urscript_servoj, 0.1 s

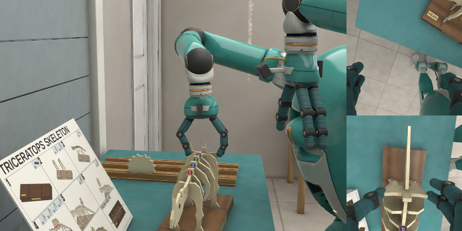R joints 124 58 -85 119 -74 79 103, 401 -69 172, -5 3 -100, -95 30 6, 68, tips 0 -39 145, 12 49 147, -12 44 147. L joints 106 107 -46 134 -54 102 -30, 312 297 299, -1 -1 -100, 0 -100 1, 126, tips 0 75 145, 12 -74 147, -12 -74 147. Torso joints 393. Base. Camera 689 1082 485, -18 -97 -18, -98 18 0
servoj([2.1720, 1.0095, -1.4876, 2.0740, -1.2879, 1.3796, 1.8007]) # right
rq_move(117) # right
set_thumb([0.000, -0.039, 0.145]) # right
set_index([0.012, 0.049, 0.147]) # right
set_middle([-0.012, 0.044, 0.147]) # right
servoj([1.8490, 1.8722, -0.7960, 2.3357, -0.9441, 1.7720, -0.5241]) # left
rq_move(0) # left
set_thumb([0.000, 0.075, 0.145]) # left
set_index([0.012, -0.074, 0.147]) # left
set_middle([-0.012, -0.074, 0.147]) # left
set_torso([0.393])
set_base([0.000, 0.000, 0.0000])

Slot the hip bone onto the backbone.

servoj([2.1644, 1.0084, -1.4921, 2.0820, -1.2987, 1.3722, 1.8070]) # right
rq_move(147) # right
set_thumb([0.000, -0.025, 0.142]) # right
set_index([0.012, 0.050, 0.147]) # right
set_middle([-0.012, 0.024, 0.145]) # right
